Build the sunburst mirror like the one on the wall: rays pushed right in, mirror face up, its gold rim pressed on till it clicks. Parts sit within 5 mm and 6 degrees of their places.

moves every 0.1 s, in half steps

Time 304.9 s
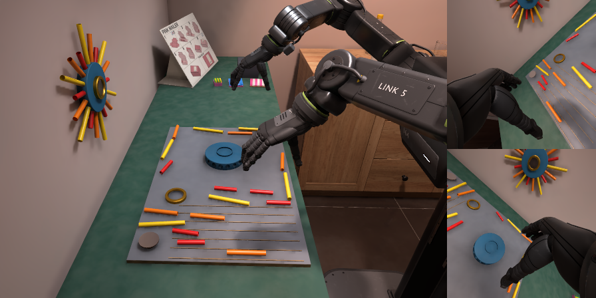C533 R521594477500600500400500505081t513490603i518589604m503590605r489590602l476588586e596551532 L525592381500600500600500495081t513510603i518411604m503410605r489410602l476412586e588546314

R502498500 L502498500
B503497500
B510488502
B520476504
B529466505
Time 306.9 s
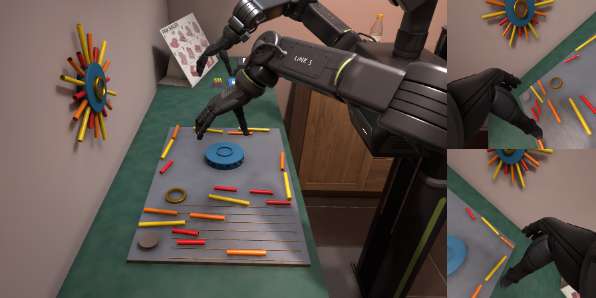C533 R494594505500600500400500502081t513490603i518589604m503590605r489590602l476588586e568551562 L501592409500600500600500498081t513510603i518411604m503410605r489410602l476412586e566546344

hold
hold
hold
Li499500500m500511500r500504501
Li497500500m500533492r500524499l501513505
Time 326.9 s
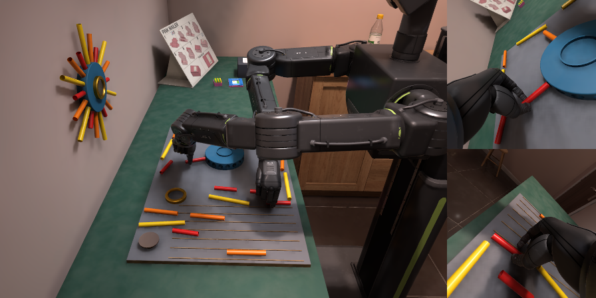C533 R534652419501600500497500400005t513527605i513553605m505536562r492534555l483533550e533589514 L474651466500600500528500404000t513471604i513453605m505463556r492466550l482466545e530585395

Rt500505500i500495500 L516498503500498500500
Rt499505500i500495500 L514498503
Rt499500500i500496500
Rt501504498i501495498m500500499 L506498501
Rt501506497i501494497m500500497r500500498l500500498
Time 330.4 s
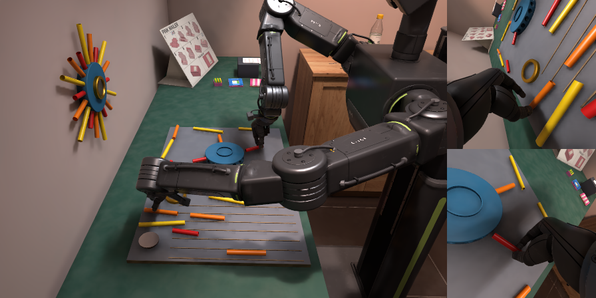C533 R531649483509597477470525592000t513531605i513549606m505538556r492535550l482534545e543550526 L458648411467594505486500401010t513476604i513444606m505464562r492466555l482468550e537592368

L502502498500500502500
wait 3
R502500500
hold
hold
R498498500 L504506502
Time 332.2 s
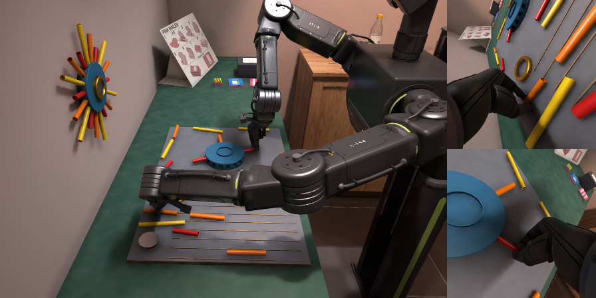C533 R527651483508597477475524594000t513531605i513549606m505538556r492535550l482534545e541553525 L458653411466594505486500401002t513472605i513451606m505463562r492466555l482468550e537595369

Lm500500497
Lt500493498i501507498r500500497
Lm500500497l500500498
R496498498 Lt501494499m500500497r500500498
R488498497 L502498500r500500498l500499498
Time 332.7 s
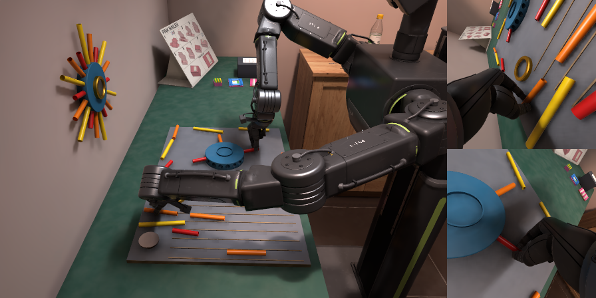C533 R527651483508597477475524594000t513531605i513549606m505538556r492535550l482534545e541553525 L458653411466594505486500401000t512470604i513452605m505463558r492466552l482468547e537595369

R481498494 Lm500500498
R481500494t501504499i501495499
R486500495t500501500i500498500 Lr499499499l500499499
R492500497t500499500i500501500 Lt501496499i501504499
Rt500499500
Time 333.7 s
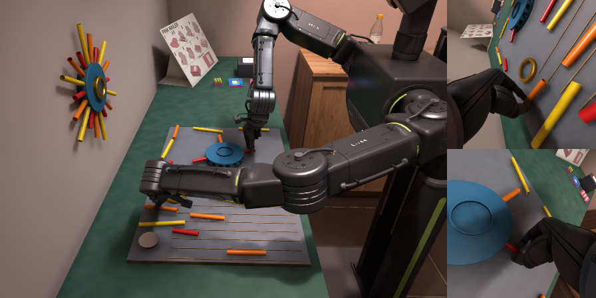C533 R523650482508597477475524594007t513526605i513553606m505538556r492535550l482534545e541553524 L458649412466594503490499401000t513471604i514452605m505463557r491466550l482466545e537592367

R523458462504470504500r500499504 L550446608500444500500
R538452432508444505500m500500502r500500504l500500501e505460439 L560460629500434502500
R547462416513430507500t500498500i500501500m500500502r500500502l500500501 L561476627502436502500e485372558
R548474411511428509500r500500502l500500501 L556490613504442502500t501495498i500505498r500500501l501500501e483364598
R549486413511430509500m500500502l500500501 L551498598506448499500t501494498i500506498e486382616
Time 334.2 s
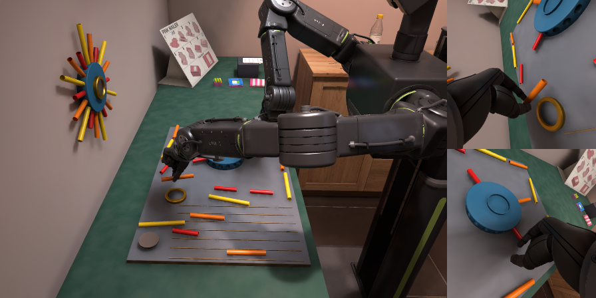C533 R530642470511598486444517581010t513524605i513555606m506537559r492534554l482534547e541546513 L468642435467594488530498405000t513471604i514452605m505463557r491466550l482466545e536569371

R554494405509422511500l500500501 L550514594504448498500m500500499r500499500l501500500e485438604
R565500390509408513500m500500502l501499503e497506398 L551530602502446498500l500500499e479516576
R571510375507398515500e484544407 L542540591502450502500e475562552
R573520373506396518500l501499502e475574418 L526542564504464504500
R561526392501412516500m500499501e478574432 L511534533
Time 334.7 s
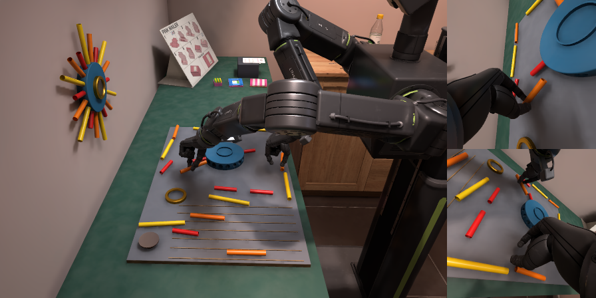C533 R542643448506600499406506532011t513523605i513555606m506537561r492534556l482533550e540550494 L477648453474594478560498420000t513471604i513453605m505463556r491465550l482466545e532568386

R543532424499438512500e485560447 L505522516i501505499r500500499
R528528455499464506500e491542467 Lt501495499i501504499
R514518481498484504500 Lr500501500l500500501
Lm500500501
Lr500500501
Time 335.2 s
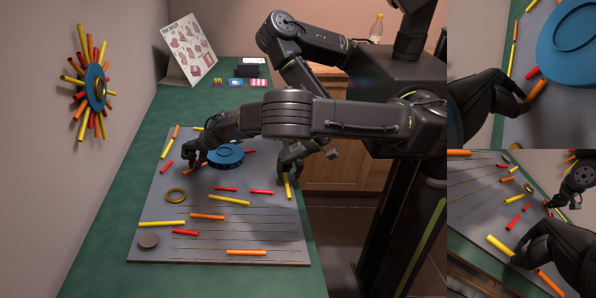C533 R547648438500600500400500505010t513523605i513555606m506536562r492534556l482533550e538558486 L477651455474594479563500422000t513471604i514452606m505463556r492466550l482466546e532571388

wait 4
R502500500
hold
hold
R502510502 L504498504
R502520502 L507500507
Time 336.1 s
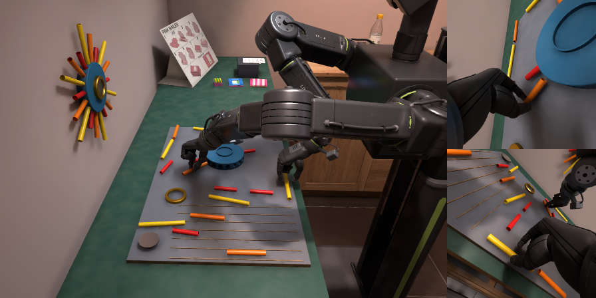C533 R547649438500600500400500505010t513523605i513555606m506536562r492534556l482533550e538558486 L477651455474594479563500422000t513471604i514452606m505463557r492465551l482466546e532571387

R502526500 L511500511
R502526500t500504500i501495500 L515500513
R502520500t500506500i501493500 L517498513
R502514502t500506500i501493500 L515498513
Rt500506500i501492500 L511498509
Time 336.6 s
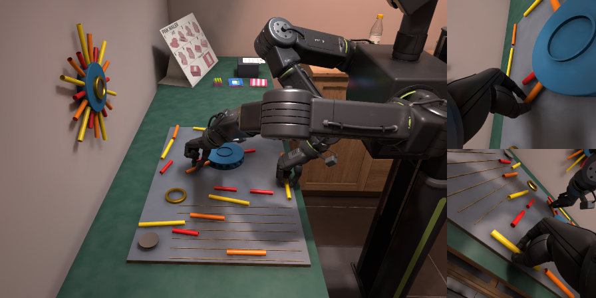C533 R547653438500600500400500505003t513528605i513550606m506536562r492534556l482533550e537562484 L480651457474594479563500422000t513471604i514452606m505463557r492465551l482466546e531571388

R502504502t500503499i500496499
Rt500507498i501492497m500500498r500500498l500500499
Rm500500497l500500498
Rt501508498i502490497r500500497 L502498502
Rm500500497l500500498
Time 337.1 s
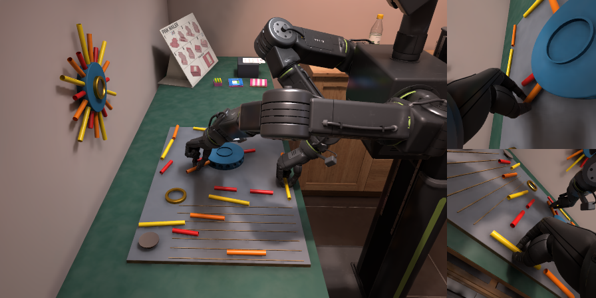C533 R547653438500600500400500505000t512530605i514548606m506536560r492534553l482533548e537562484 L480651457474594479563500422000t513471604i514452606m505463557r492465551l482466546e531571389

hold
Rm500500497r500500498l500500498 L504498502
R504502500 L508498505
R504500500 L515498509e498514498
Ri501491497r500501499l500501498 L519500512e498516498
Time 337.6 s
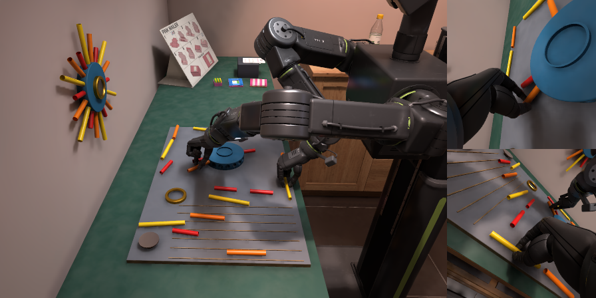C533 R547653438500600500400500505000t513530605i514548606m506537556r492533551l482533546e537562484 L481650458473594479563500422000t513471604i514452606m505463557r492465551l482466546e531571389

L519500514t500496499i500503499e498518498
L515500513t500499500i500501500e498514500
L511498507t500501500i500499500
Rm500501499r500501499 Lt500501500i500499500
Lt500502500i500498500
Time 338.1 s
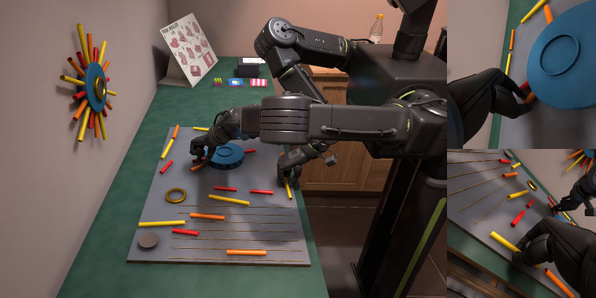C533 R547653438500600500400500505000t513530605i514547606m506537556r492535550l482534545e537562484 L483650460473594479563500422003t513472605i514451606m505463557r492465551l482466546e531574388

Lt500503500i500497500
L502496500t501504500i500496500
L502482498500502500500t500502500i499496500m500500502r500500502l500500501
R502496500 L503468488500506498500m500501503
R500484502 L506456449503522492500m500501503l500500501
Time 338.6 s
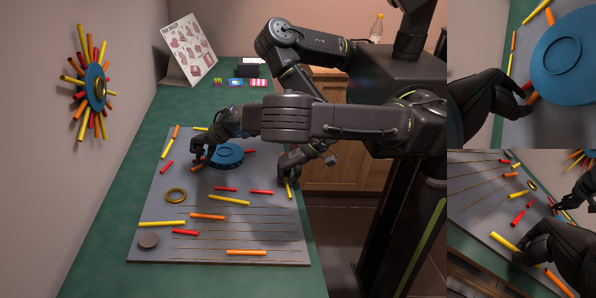C533 R547653438500600500400500505000t513530605i514547606m506537555r492535550l482534545e537562484 L483648459474594479561499421008t513475605i513446606m505464559r492465552l481466547e531572387

R496468502500496500500 L510454411507538485500t500501500i500499500m500500503r500500502l500500501
R481450510500488500500e497470558 L512462383510548481500i500499500l500500501
R464436519500476500500 L511472373512552481500r500500502l500500501e549502369
R439432532500464500500 L509482369512554479500e552562363
R406440548500446500500e512456660 L509492355510560475500m500500501
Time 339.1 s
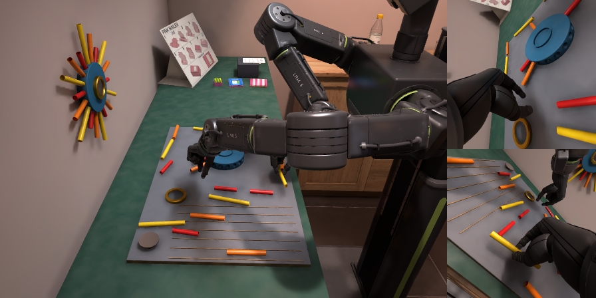C533 R540642441501600500400501490000t513530605i514547606m506537555r492535550l482534545e537555496 L485642436482598492532498405009t513476605i513445606m506463562r492465554l481466548e539569364

R379452561500430500500e517488693 L512502342509568471500r500501501l501501502
R362468570500418500500 L514514342507570469500
R356480575500414500500 L514522364508562473500l501500501
R360490575500416502500e537508619 L512526405506544479500l500501500
R366494572498420502500e527514582 L511528441503528488500
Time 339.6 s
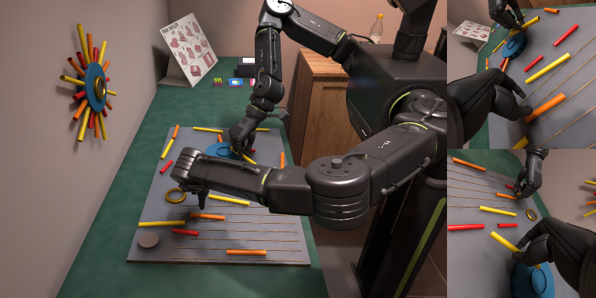C533 R513637454503600502421503439000t513530605i514547606m506537555r492535550l482534545e542553529 L488646409498600500492500400009t513476605i513445606m506464562r492466555l482467550e547585350

R377498563496428502500e513524551 L507522471
R386498554496436504500e500558546
R394502548495442507500e490604549
R390510552496438504500
R379522561498428502500
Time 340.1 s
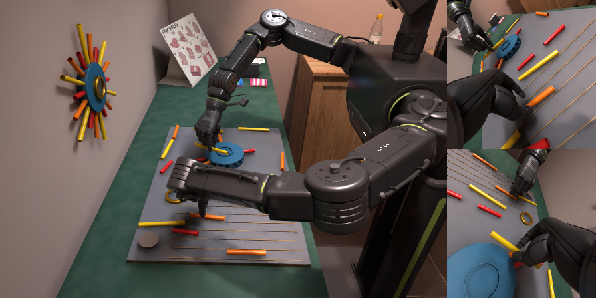C533 R489638465501600502454502411000t513530605i514547606m506537555r492535550l482534545e543566540 L489648407499600500488500401009t513476605i513445606m506464562r492466555l482468550e547587351

R379538563498424500500
R389556558496428500500t502507498
R419562543494446501500
R456560526496466502500
R483542512498482502500
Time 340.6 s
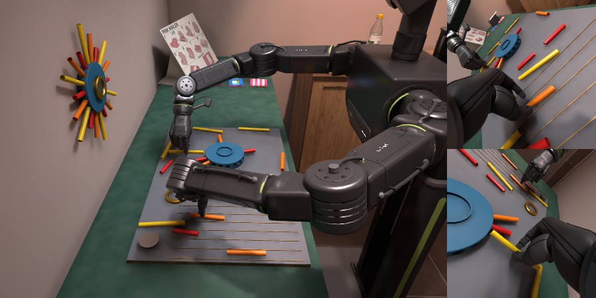C533 R470649475501600500492500400000t513530605i514547606m506537555r492535550l482534545e536590528 L488648407499600500488500401009t513476605i513445606m506464562r492466555l482468550e547587351

R496524504
hold
R502502500
hold
hold
hold
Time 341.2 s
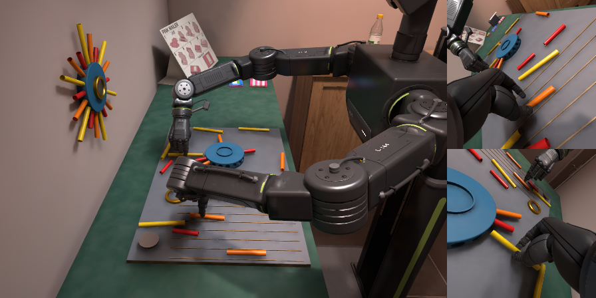C533 R470651475500600500494500400000t513530605i514547606m506537555r492535550l482534545e535592526 L488648407499600500488500401009t513476605i513445606m506464562r492466555l482468550e547587351

hold
hold
R504496502
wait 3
R504498502 L502508500
R506498503 L500518500500500498500
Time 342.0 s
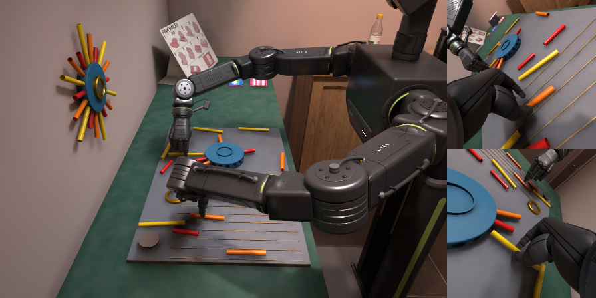C533 R470651475500600500494500400000t513530605i514547606m506537555r492535550l482534545e535592526 L488648407499600500488500401009t513476605i513445606m506464562r492466555l482468550e547587351

R510498503 L500524496
R514498503 L499524494t499497500i500505500
R518498500500498500500 L501518494t499494500i500507500
R518498498500496502500 L501512494i501507500
R514498499 Lt500494500i501508500
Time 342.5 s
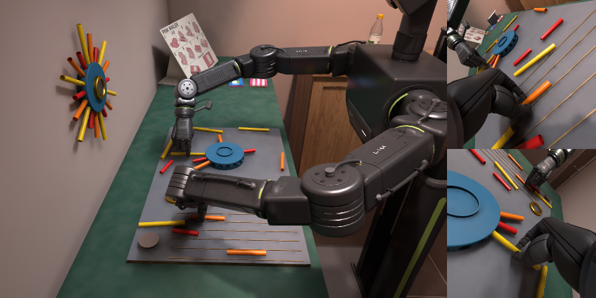C533 R472651475500600500495500400000t513530605i514547606m506537555r492535550l482534545e536592529 L488653405500600500488500401003t512472605i513450606m506463563r492466555l482468550e546589351

Lt501498499i501504499
R506498499500498500500 Lt501494498i501509497m500500498r500500499l501499499
Lm500500497r500500497l501499498
Lt500492498i501509497
Li501508498m500500497l500500498
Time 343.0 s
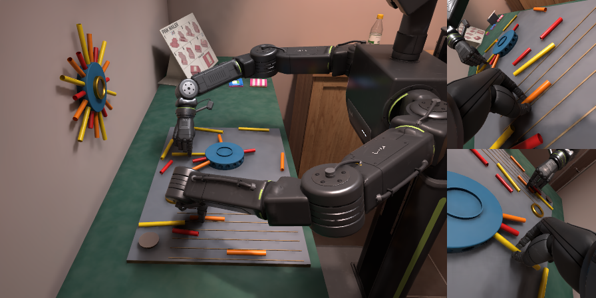C533 R473651475500600501496501400000t513530605i514547606m506537555r492535550l482534545e536592530 L488653405500600500488500401000t513471605i513453606m506463560r492466553l482467548e546590351

R506498499 Lm500500497r500500498l500500498
R514498499e498494504
R520498500e501492512
R524498500e503492516 Lt501493498m500500498r500499498l500499499
R522498500t500504499i500496499 L502492502
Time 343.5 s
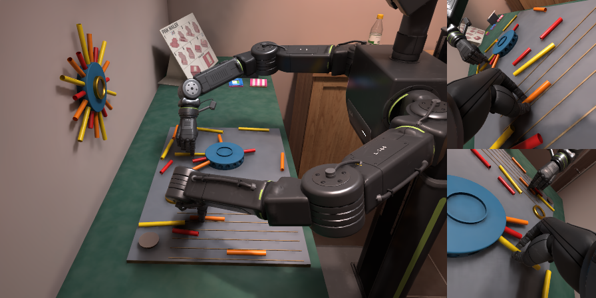C533 R476651475500600501496501400000t513530605i514547606m506537555r492535550l482534545e537590532 L488653405500600500488500401000t513471605i513453606m506463556r492466551l482466546e546590351

R516498501t499500500i500499500 L504480504500498500500
R510498501t500499500i500501500 L509462515500482502500e511472485
Rt500498500i500501500 L519446532500454502500
Rt501498500i500502500 L527444552498428502500
Rt501497500i500503500 L536454567498408504500
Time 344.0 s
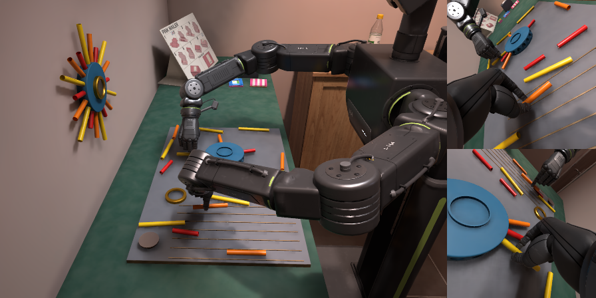C533 R477650475500600501496501400004t513527605i514550606m506537555r492535550l482534545e538589534 L490645410500600498515498401000t513471605i513453606m506463556r492465550l482466545e550584347

R502492500498502500500t500496499i499505499m500500502r500500502l500500501 L539466575500402504500e515418491
R502480500498504500500t499497499r500498503 L541476575502404504500e503428506
R498470500500510500500t499499499m500498504 L541484573504408502500e491460515
R490462495500534500500i500501500m500499504r500499503l501498503 L541488575504406502500e476496528
R479458490500562500500t500499500i500502500m500500504 L539492579502400504500e458518548
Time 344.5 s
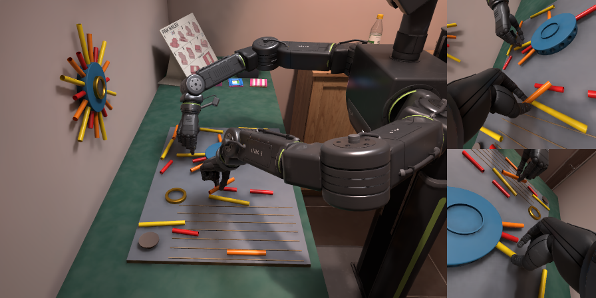C533 R476646474500600500486500401008t513525604i513554605m506536560r492533553l482533547e538587535 L499642425501600496572496431000t513471605i513453606m506463556r492465550l482466545e550573348

R471462485500588500500i500501500m500500502r500500502 L535496581501392508500e440524574
R466472483500602500500m499500502l500500502 L533502583501390508500e429520601
R464482481498608502500r500500501 L533516579501392508500e423504633
R464490479498610502500e489412447 L532532571501402506500e433486646
R462494479498612502500l500500501e486436435 L522540550498430504500e451478627
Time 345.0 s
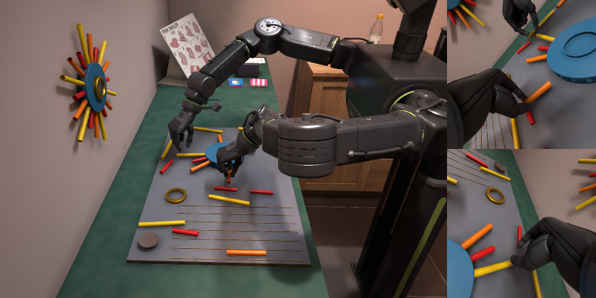C533 R468642471501600501424502435010t513523604i513555605m505536562r492533555l482533549e538572533 L505645441501600496600499496000t513471605i513453606m506463556r492465550l482466545e537575368

R462496479498612502500e480480435 L515538529498458502500e472480589
R460500479498612504500e478508430 L507528511e484488550
R460504477501612506500e475522418
R460512477501610506500e474542410
R464518479503602506500e476566408
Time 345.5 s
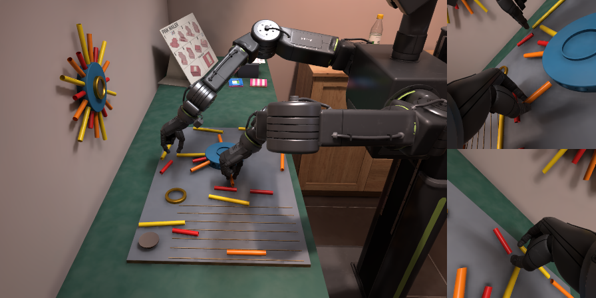C533 R460643466501600499400501505010t513523604i513555605m505536562r492533555l482532550e534571518 L506650443501600495600499509000t513471605i513453606m506463556r492465550l482466545e533572379

R475526486502578504500
R485530491502554502500
R496524496
hold
hold
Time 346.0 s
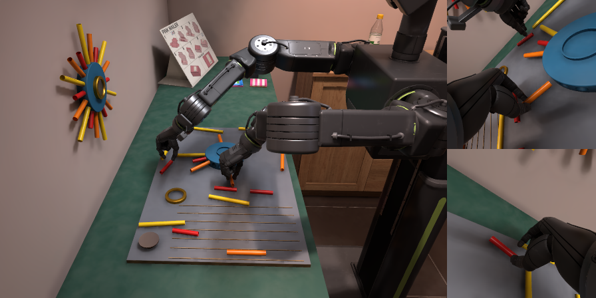C533 R457648465500600500406500535010t513523604i513555605m505536562r492533555l482532550e532580508 L506650443501600495600499508000t513471605i513453606m506463556r492465550l482466545e533572379

R502500502500502500500
hold
hold
R502508502 L498498502e499496508
R502518502 L494498505e499488512
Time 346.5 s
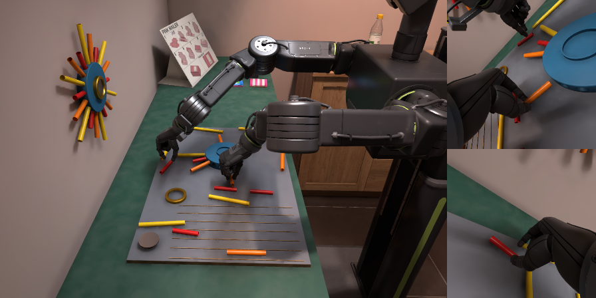C533 R457649465500600500407500536010t513523604i513555605m505536562r492533555l482532550e532580507 L506650443501600495600499509000t513471605i513453606m506463556r492465550l482466545e533572379

R502524502500502500500 L495498507e499480514
R502526502t500502500i500497500 L497498508e498484522
R502520502t500504500i500495500 L499498510e498484524
R502514500i500495500 L499498514500498502500e498482524
Rt500503500i501495500 L501498514500496502500e498482526
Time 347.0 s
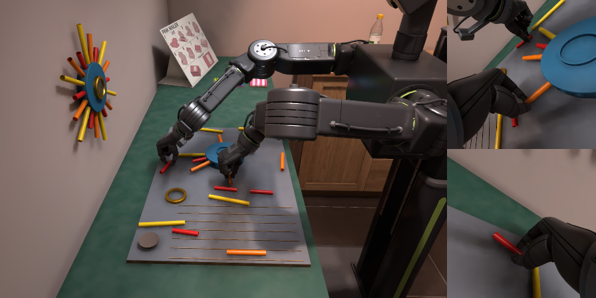C533 R457653465500600500407500536004t513527604i513551606m505536562r492533555l482532550e532583506 L505650445501600495600500509000t513471605i513453606m506463556r492465550l482466545e533568383

R504502500t500503500i501495500 L501498512500494502500e498484526
Rt500503500i501494500 L503500510e498492518
Rt500499500i500496499 Le499496510
Rt500504499i501493497m500500499l500500499
Rt500505498i501493497m501500497r500500498l500500498
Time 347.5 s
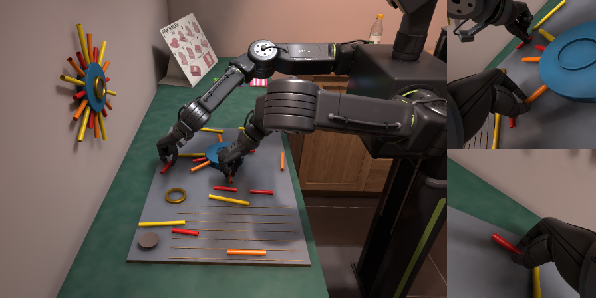C533 R457653465500600500407500536003t513527604i514547605m505536562r492533555l482532550e532583506 L505650447501600495599500511000t513471605i513453606m506463556r492465550l482466545e533566387

Rt501508498i501494498 L502498500
Rt501507499m500500497r500500497l501500498
Rt501507499m500500497l501500498 L502498504
R502500500r500500498 L501500510
Rt501505498m500500498r500501498 L499500516
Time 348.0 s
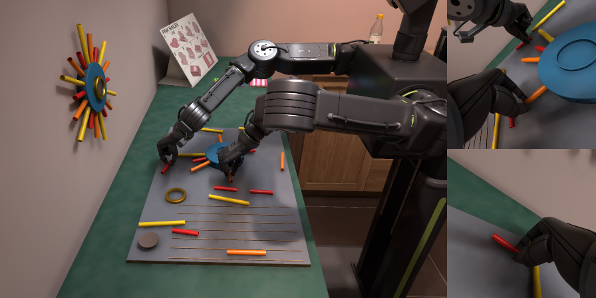C533 R457653465500600500407500536001t513529605i514547605m505536557r492533552l483533547e532583506 L505650447500600495599500511000t513471605i513453606m506463556r492465550l482466545e533566387

L500500520
R504492502500498500500 L500500520t501496499i501504499
R504478502t500506498m500501499r499501499l500501499 Lt499500500i500501500
R513458515500482500500 L501498508t500501500i500499500
R527440538500458500500 Lt500502500i500499500
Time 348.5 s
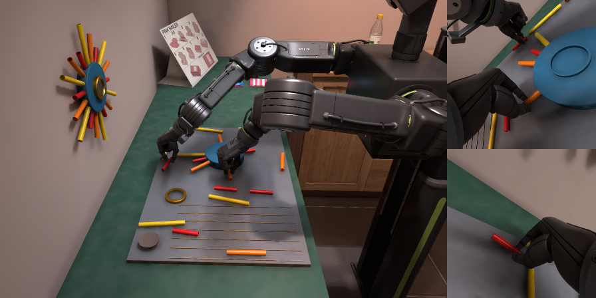C533 R458649466500600500405500531001t513529604i514547605m505537556r491535550l482533546e532581508 L505650450501600495599500511002t512472605i513452606m506463556r492465550l482466545e532567390

R548440562500430500500 Lt501502500i500498500
R562452583500410500500e546452661 L502498502t500503500i499497500
R571470594498396500500e561468663 L502490500t500504500i499494499m500500502r500500502l500500501
R575486598498390498500 L500478496500496500500t500503500l500502502
R573506594498392498500 L492466473502484500500t500500499i500497499l500501503e509466493
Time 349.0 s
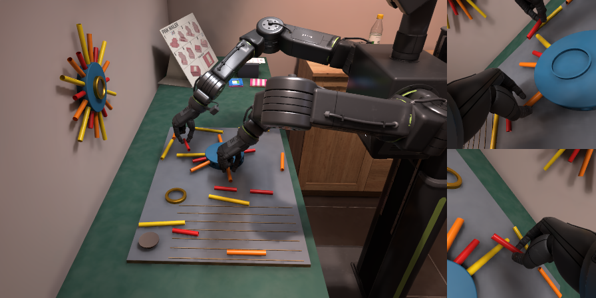C533 R470642483501600501405501468001t513529604i514547605m505538556r491535550l482534546e540572538 L504648450501600495599500512009t512476605i513447605m506463557r492466552l482467547e532566390

R568526588498398500500 L478458438502462500500t500499500m500500502r500500502l500501503e519436488
R552540570498418502500 L465458403502440500500t500501500i500498500l501501502e524432480
R534546545498446502500 L455466375502424502500t500501500m500500502r500500502l501500501e523450466
R518538523 L449478358502412502500m500500502r500500502l501500501e521462466
L446490348502408502500e515480463
